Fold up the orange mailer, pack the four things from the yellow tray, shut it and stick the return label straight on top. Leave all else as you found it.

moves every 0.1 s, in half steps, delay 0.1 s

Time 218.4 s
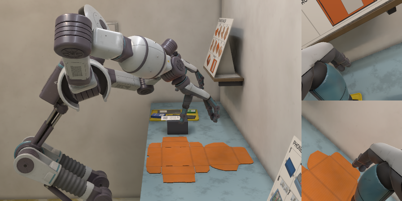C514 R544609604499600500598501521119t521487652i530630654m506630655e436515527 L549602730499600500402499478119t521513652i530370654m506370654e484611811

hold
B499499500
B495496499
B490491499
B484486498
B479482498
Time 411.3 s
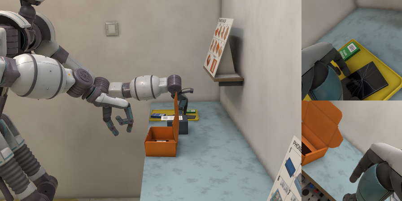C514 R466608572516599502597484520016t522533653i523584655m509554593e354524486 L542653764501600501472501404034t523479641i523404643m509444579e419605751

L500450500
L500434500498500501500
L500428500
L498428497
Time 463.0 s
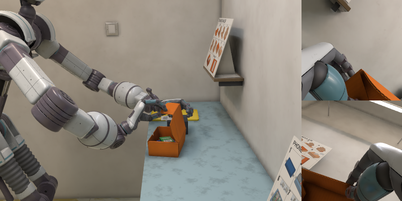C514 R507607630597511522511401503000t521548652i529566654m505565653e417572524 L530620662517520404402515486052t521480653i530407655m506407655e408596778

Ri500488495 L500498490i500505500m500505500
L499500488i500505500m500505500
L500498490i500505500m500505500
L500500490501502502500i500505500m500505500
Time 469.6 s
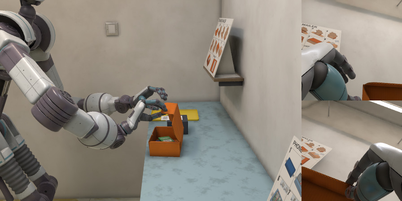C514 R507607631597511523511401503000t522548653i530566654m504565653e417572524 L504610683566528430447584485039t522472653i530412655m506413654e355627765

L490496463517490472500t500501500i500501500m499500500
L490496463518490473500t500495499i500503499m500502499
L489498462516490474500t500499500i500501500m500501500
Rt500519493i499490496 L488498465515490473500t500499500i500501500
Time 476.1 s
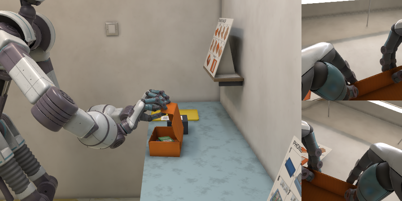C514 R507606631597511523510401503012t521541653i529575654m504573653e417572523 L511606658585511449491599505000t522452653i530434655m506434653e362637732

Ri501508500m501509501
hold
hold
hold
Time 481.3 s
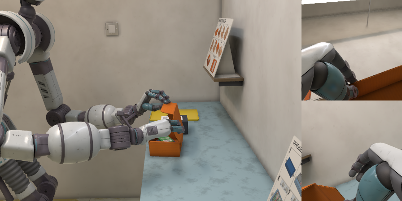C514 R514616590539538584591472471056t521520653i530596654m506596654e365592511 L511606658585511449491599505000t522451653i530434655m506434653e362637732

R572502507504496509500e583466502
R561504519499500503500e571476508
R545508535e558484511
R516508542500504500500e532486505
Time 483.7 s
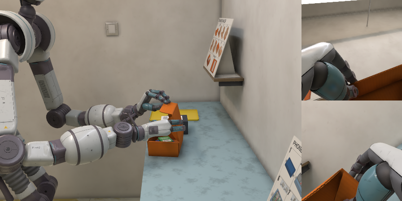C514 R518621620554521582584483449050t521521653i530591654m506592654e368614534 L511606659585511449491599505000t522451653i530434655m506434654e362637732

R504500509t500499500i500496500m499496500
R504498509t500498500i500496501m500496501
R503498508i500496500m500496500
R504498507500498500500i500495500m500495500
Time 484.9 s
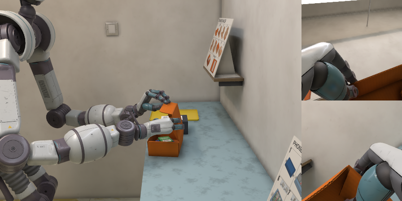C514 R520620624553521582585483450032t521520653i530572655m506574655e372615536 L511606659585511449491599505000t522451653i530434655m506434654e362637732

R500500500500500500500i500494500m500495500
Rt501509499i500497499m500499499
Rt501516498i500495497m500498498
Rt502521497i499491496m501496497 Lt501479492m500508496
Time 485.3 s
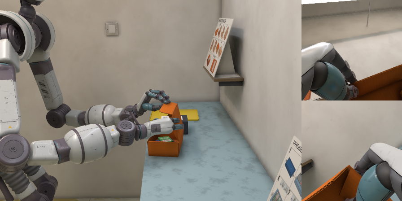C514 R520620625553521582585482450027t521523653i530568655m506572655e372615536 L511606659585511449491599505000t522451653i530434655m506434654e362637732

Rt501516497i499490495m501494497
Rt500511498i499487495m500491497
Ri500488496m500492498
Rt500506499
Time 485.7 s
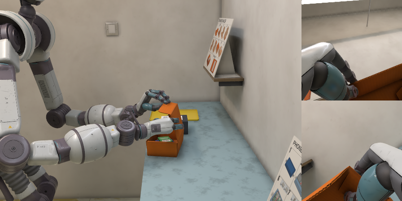C514 R520620624553521582585482450007t522537651i529563653m506567652e372615536 L511606658585510448491599505000t522451653i530434655m505434654e362637732

Rt500508499i500489497m501494499
hold
Rt500509498
hold
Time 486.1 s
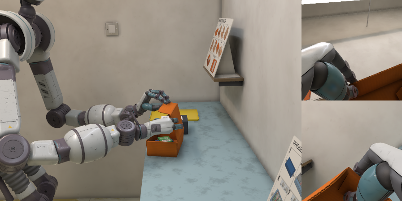C514 R520620624553521582585483450006t522537652i530561654m506565653e372614536 L511606659585511448491599505000t521451653i530434655m505434654e362637732

hold
Rm500495497
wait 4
R494502495500504500500t500505499i499495498m500497499
R487504485500506500500t501500500i500499500m500499500
R483504478500508500500t500499500i500501500m500501500
R483504475500510500500
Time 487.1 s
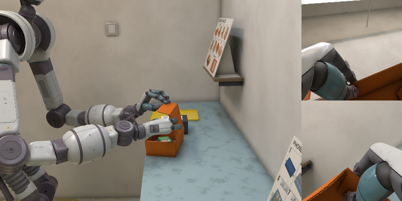C514 R519620622555521581584482448007t522536652i530562654m506565654e370615536 L511606658585510448491599505000t522451653i530434655m505434654e362637732

R484504477501510502500t500499500i500500499m500501499
R486504476501508502500i500500499m500500499e473504496
R484502472500508500500t500496500i500503499m500504499e474500494
R483502468498506501500t500492500i500513500m500508498e472496487 Lt501480492m501509495
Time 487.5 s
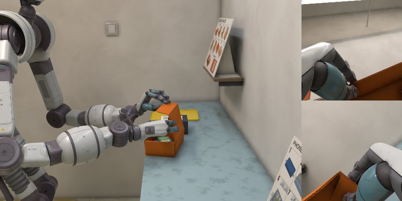C514 R516621617560521578580483443014t522533653i531566655m506570655e364617536 L511606658585510448491599505000t522451653i530434655m505434654e362637732

R481498455497500502500t499488500i500517500m500516500e479474461
R480492441493496504500t500486500i499521499m500517500e486446430
R473474429486494505500t500489500i499517500m500515501e490416403
R466460431478494503500i499511500m500509500e492394392
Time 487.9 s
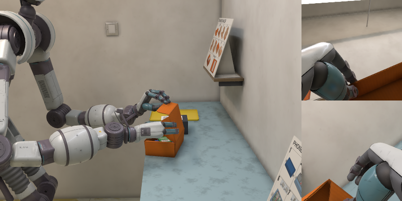C514 R512620607559525577580483443048t521519653i530587654m506587654e359612529 L511606658585510448491599505000t522451653i530434655m505434654e362637732

R470446455461494503500t500499501e517372389
R480438485446492505500t500501500e546360401
R487440502440492507500t500503500e563364421
R489444505438492508500t500503500e557388445
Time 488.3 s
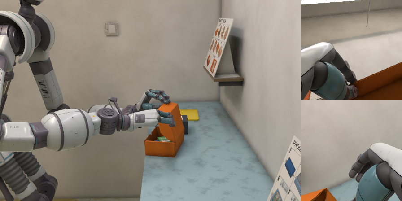C514 R506609600555548568584470454057t521516653i530595654m506594654e362588508 L511606658585510448491599505000t522452653i530434655m505434654e362637732

R487446506437492507500t500503500e548422467
R488446508440492507500t500503500e546444483
R493464507458494506500t500503500e533466492
R498484504481496503500
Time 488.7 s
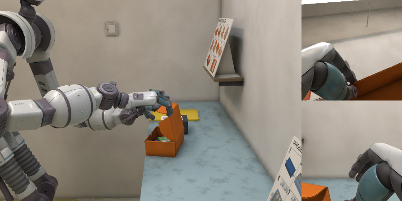C514 R503600600549575544587459474054t522520653i530595654m506594654e372571500 L511606658585510448491599505000t521452653i530434655m505434654e362637732

hold
hold
hold
hold
Lt500483494i499513495
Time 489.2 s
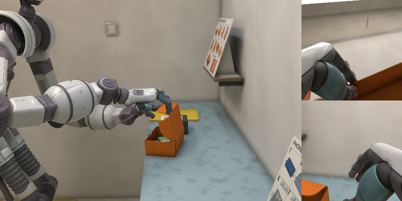C514 R503599600548577542588459476053t522521653i530595654m506594654e374569500 L511606658585510448491599505000t521452653i530434655m505434654e362637732

Lt500485495i499511495m501507495
Lt500487496i500510496
Lt500488496m501507496
Lt499489496m501506496
R498498504497500499500t500501500i500499500m500499500 Lm501506497
R489490522478498503500t500505500i500496500m500496500 L504508499t499490497
R480480545457498505500 L509514499i499509497
R478472561445498508500t500504500i500496500m500496500 L511518498
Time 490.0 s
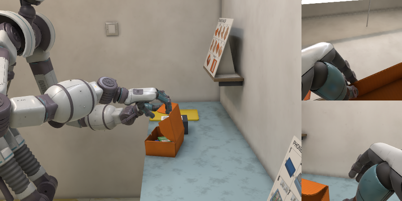C514 R502599601547580538588458479050t522523653i530593654m506593654e376569500 L512606658585510448491599505000t521452653i531434654m506434653e362637732

R482476566445500511500t500501500i500500501m499500500 L511520498
R505482572456508518500t500505499i500497500m500499500e627548588 L511520498
R529488579470516523500t500501500i500498500e646552616 L511522498i499508497
R555494581485522527500t500503500i500497500m500499500e645546631 L511522498
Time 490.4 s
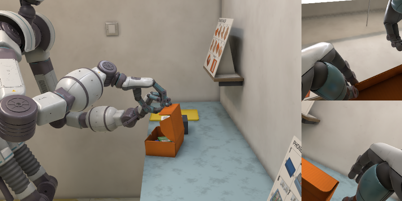C514 R499594613541591507591460493043t522527653i530590655m506590654e395576511 L513609658585510449491600505000t521453653i530434655m506433653e363637730

R567498578495526528500t500499500i501500500e630536634 L511524498
R571502573500528529500e617524633 L511526498
R566502569501526526500i500501500e600512626 L512528497
R545500545501518516500
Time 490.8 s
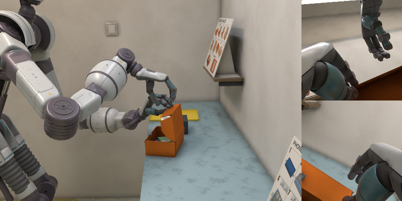C514 R510594628522597497595478479040t522528653i530588654m506589654e422584537 L515612658586509449493600505002t520454654i530434655m506430654e364637729

hold
R504502499
Lt502488496i500509497m501511496
L504514499502502506500
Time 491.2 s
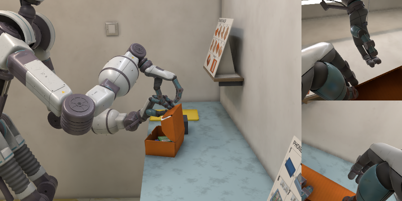C514 R515594633515599496595485472041t522527653i530589655m506589654e430584548 L515613657586508449494600505003t520454654i530433655m506428655e365637728

hold
R507502500
R509504499
hold
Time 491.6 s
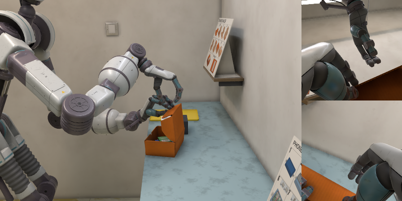C514 R515594634515599496595484472041t522527653i530589655m506589654e430584548 L515613658586508449493600505003t521454653i530432655m506428655e365637728

hold
hold
R507524500
R512546499499502503500
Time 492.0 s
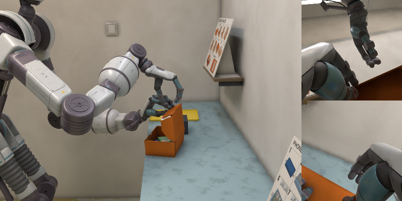C514 R516595634515599496595484472041t522527653i530589655m506589654e430584548 L515613658586508449493600505003t520454653i530432655m506428655e365637728

R512556499
R509546499
R506544498e488512493 Lt503489496i499510496
R505540497e490508492
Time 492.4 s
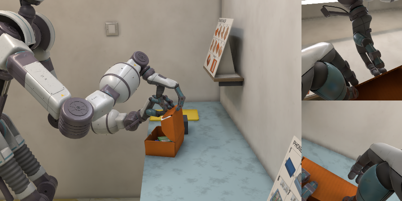C514 R517604634514599495595486471041t522527653i530589655m506589654e428588549 L515613658586508449493600505004t521454653i530432655m506428655e365637728

R505526497
R504512499 Lt503486496i500507497
hold
Rt500500501
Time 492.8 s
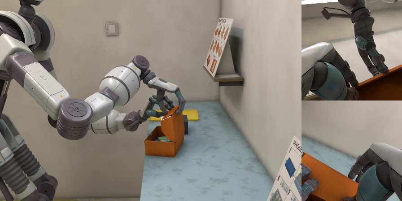C514 R518608633514599496595486471041t521527653i530589655m506589654e427589548 L515613658586509449493600505006t521458654i530435654m506429654e365637728

Rt500500501 Lt503483496i499505499
L503502501500500500500
hold
R502508499
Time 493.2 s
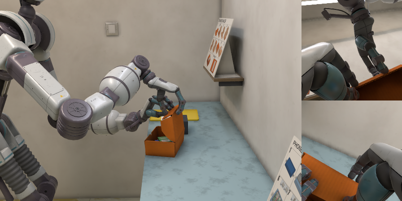C514 R518608633513599496595486471041t521528653i530589655m506589654e427589548 L515613658586507449495600505005t521458655i529435655m506429655e365637728

hold
L502502499
L502502499500500500500
Rt500499500
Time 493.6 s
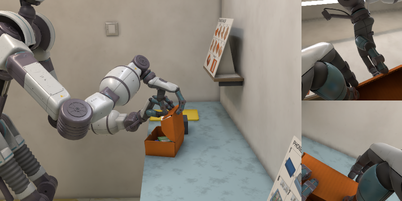C514 R518608633513599496595486471040t521528653i530589655m506589654e427589548 L516613658586507449495600505005t521457655i529435655m506429655e365637728

L503502501
Rt500498500
Lt504483495i500504498m500510495
R502510499t500502500i500497500m500498500 L502502499502500506500t502491497i500502499m500506497
R503514501501502497500t500504500i500495500m500494500 L502506499503504512500t500499500i500501500m500501500
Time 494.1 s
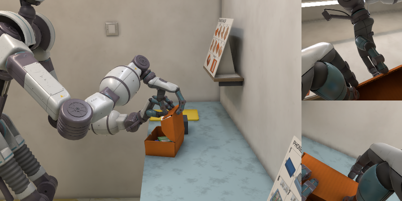C514 R518608633513599496595486471041t521528653i530589655m506589654e427589548 L516613658586506449496600505005t521457655i529435655m506430655e366637728

R504516499i500495500m500495500 L495510503504504517500t500501500i500499500m500499500
R504518499t500504500i500495500m500496500 L481512515505504514500
R503516498t501504500i500495500m500502500 L465510534506504513500t500499499i500498500m500501499
R503514498t501500500 L457502558508502516500m500499500
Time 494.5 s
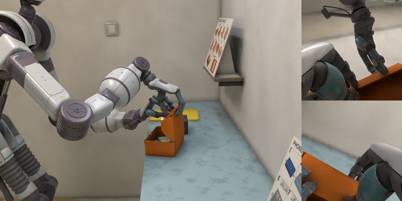C514 R518610633514599496594485470033t521530653i530583655m506584654e426589548 L514615659584515448488599508009t521460655i529434654m506428655e364637734

R503512501t501505499i500497499m500498500 L458496577513502523500t500501499i500493500m500496500
R501512502m500497500 L466486593516502528500t501503499i500490500m500493500
R492514503498500494500 L478480599519500531500t501506499i500488500m500491500
R480516506494500485500t500503500 L491476598520500533500t500506500i500491500m500492500
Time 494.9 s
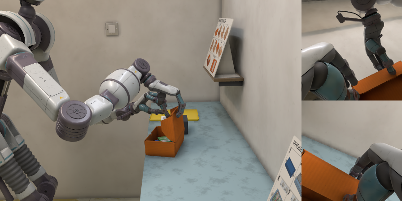C514 R519611633514599496594485470029t521532653i530581654m506583654e426590548 L506615673580531449474595517014t521460654i529428654m506424655e357631757

R465518509492500474500 L501474591520500530500t500504500m500496500
R461520510490500468500t500501500 L507472589520502530500m500499500
R462522511490500468500t500503500i500496500m500498500e469520487 L510476578518502526500m500501500
R462524511489500469500i500495499 L507484549511500517500
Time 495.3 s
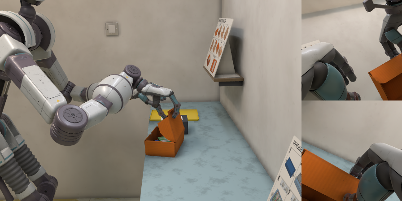C514 R514614634530595491590469471028t521534653i530581654m506583654e420594546 L505610693570555455454584530028t521466653i529419654m506417655e362610789

R465524509491500472500t501504499i500494499m500497499 L501498516
R477520506496500483500t501506499i500493498m500496499
R494508502498500494500t501507498 L502498499500500500500
Rt500509498i500493498
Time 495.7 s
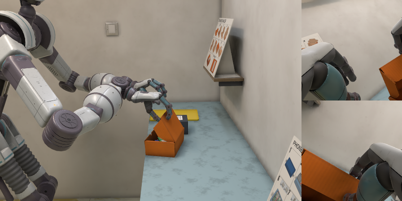C514 R508617636547587486583451473026t521534653i530580654m506582654e415597545 L506609699566562458448579534027t521466653i529419655m506418655e366600799

Ri500493498m500497499 L502502499
Rt501510498i499492498m500497499
Rt501510498m500496499
Rt501510498i500491498 L501502497
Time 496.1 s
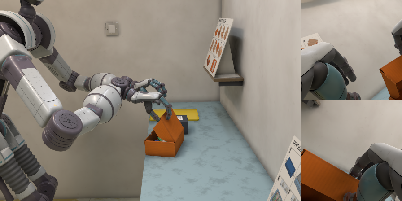C514 R508617636547587486583451473023t521536652i530579654m506580654e415597545 L506609699566562458448578534027t521466653i529419655m506418655e366600799

L501504497
Rt501507498i500493498
Rt500505499i500496499
Rt500504499m500499500
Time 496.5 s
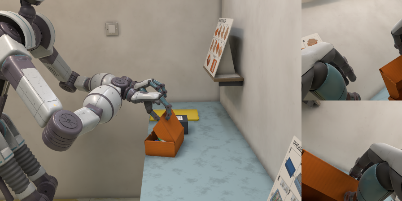C514 R508617636547587486583451473019t521538652i530577654m506578653e415597545 L506609699566562458448578534027t521466653i529419655m506418655e366600798

Rt500503499i500497500
R489508502t500502500i500499500
R477514506500498500500t500501500i500499500m500500499
R468518510t500500499i500500499m500500499
R467518508t500500499i500500499m500500499e488508496
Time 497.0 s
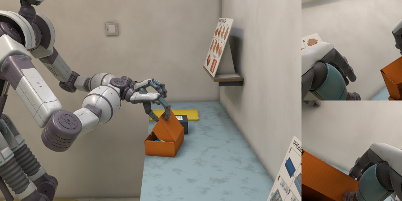C514 R506618637547587486583451474022t521536653i530578654m505580654e414598545 L506609699566562458448578534027t521466653i529419655m506418655e366600798

R467520508m500501500e489508498
R470524509m500499500
R472528509
R474528508t500503500i500496499
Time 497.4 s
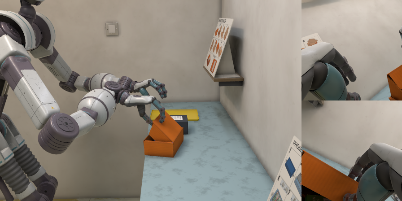C514 R499622638547587486583451474028t521533652i530582654m505582654e412600544 L506609699566562458448578534027t521466653i529419655m506418655e366600798

R476530507t500500501i499500500m501499500
R477532506t501503500i499499500
R486526505t501505499
Rt501505499m500498499
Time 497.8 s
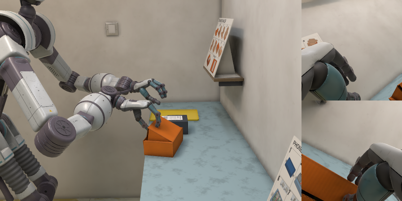C514 R494628640547587486583451474031t521532653i530583655m506584655e408604545 L506609699566562458448578534027t521466653i529419655m506418655e366600798

Rt500503499
hold
R500502500t500502500
R489502502t500501500i500499500m500499500e502498499
R477504506501502502500t500501500i500501500m500501500
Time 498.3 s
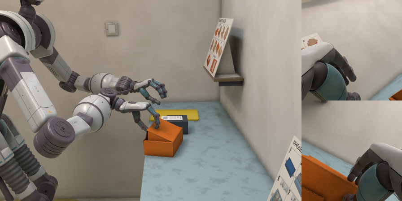C514 R494629640547587486583451474030t521533653i529582655m506584655e408604545 L506609699566562458448578534027t521466653i529419655m506418655e366600798

R474506508t500499500
R477510509t500498500i500501500m500501500
R478512507t500498500
R477514506t500497500i500501500m500502500
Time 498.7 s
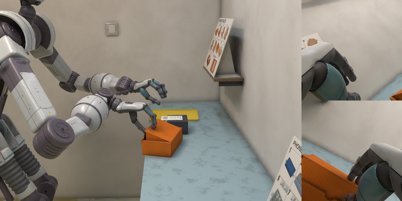C514 R489630641547587486583451473033t521532653i529585655m506586655e407605546 L506609699566562458448578534027t521466653i529419655m506418655e366600798

R477518506t500494500i500506499m500505499
R477520506t500491500i500510499m500508499
R478522507t500489500i500513499m500511499e492508503
R480522506t500489500i500514499m500512499e495506503
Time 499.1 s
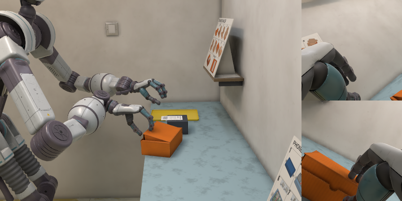C514 R485633643547587486583451473046t521526653i529592654m506594655e404608547 L506609699566562458448578534027t521466653i529419655m506418655e366600798

R485522506t501489500i500515499m500512498
R488520503t501491500i501513499m500510498
R494514502i500502501m500506500
Rt500498500i500495501m500502501
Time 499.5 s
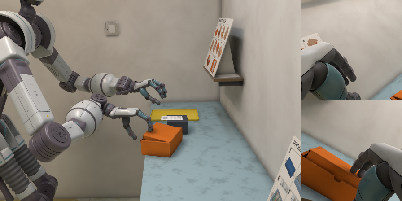C514 R481637644547587486583451473077t521513653i530611653m506610653e402609547 L506609699566562458448578534027t521466653i529419655m506418655e366600798

R500504500i500493501m500498501
Ri500494501m500495501
Ri500494501m500494501
Ri500494500
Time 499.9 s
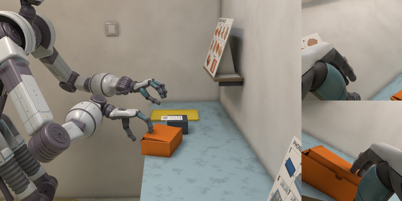C514 R481638644547587486583451473078t521511653i530608654m506610654e402609547 L506609699566562458448578534027t521466653i529419655m506418655e366600798

Ri500495500m500496500
R498504501
R498510501501500504500m500497500
R498514501502500506500
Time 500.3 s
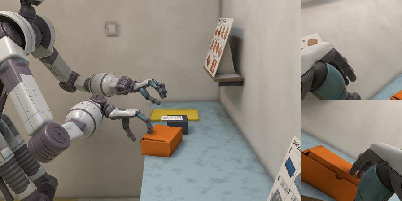C514 R481638644547587486583451473074t521511653i530604655m506606654e402609547 L506609699566562458448578534027t521466653i529419655m506418655e366600798

R498516501503500508500i500499500
R498514501502500506500
Ri500502500
R501502502
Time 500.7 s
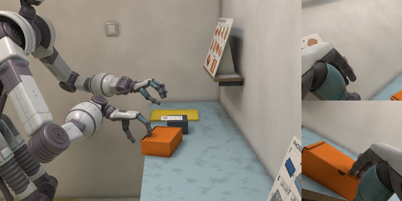C514 R480641644543590487585455473073t521511653i530603655m506606654e401610548 L506609699566562458448578534027t521466653i529419655m506418655e366600798

Ri500502500
Rm500497500
hold
hold
Rm501497500
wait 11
Rm500496500
hold
hold
hold
R500502500
hold
hold
R500494500
R502486496m501496499
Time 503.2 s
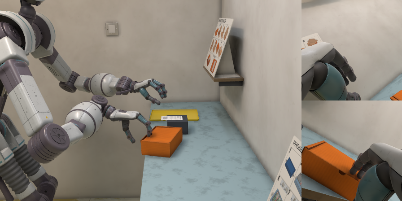C514 R480641644543589487585455473074t521511653i530605655m506606655e401610548 L506609699566562458448578534027t521466653i529419655m506418655e366600798

R508484476m501499500e504482478
R515486454500502500500m500502500e497474461
R518492437m499503500e490470449
R516496438501502502500e485472450
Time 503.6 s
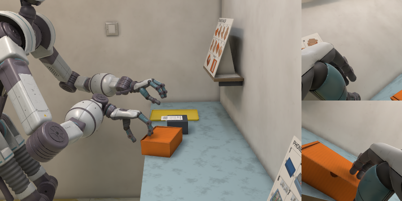C514 R482638638542590486585456472073t521511653i530605655m506604654e401607544 L506609699566562458448578534027t521466653i529419655m506418655e366600798

R511498459
R504498485
hold
hold
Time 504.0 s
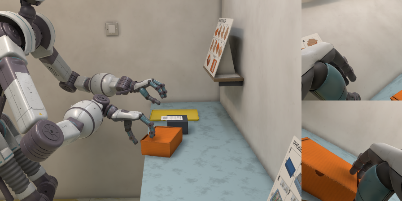C514 R484638631542590487585456471074t521511653i530605655m505605654e399603537 L506609699566562458448578534027t521466653i529419655m506418655e366600798

hold
hold
R499500498
R496500498
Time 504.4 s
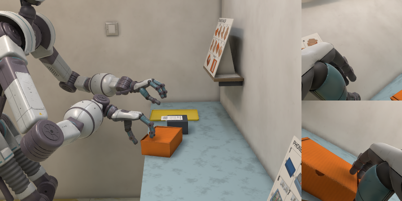C514 R484638631542590487585456471074t521511653i530605655m505605654e399603537 L506609699566562458448578534027t521466653i529419655m506418655e366600798

hold
hold
hold
R518498495 L485512503501490502500t500502500i500498500m500498500e464538471
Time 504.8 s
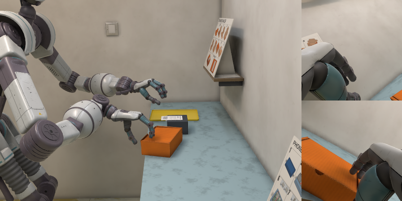C514 R483638631542590486585456471074t521511653i530605655m505605654e399603537 L506609699566562458448578534027t521466653i529419655m506418655e366600798

R538498489499502498500 L468522507502478506500
R544498487 L456532510502472506500
R539500490 L457528512502470506500
R536500492e514490500 L460530513502470506500
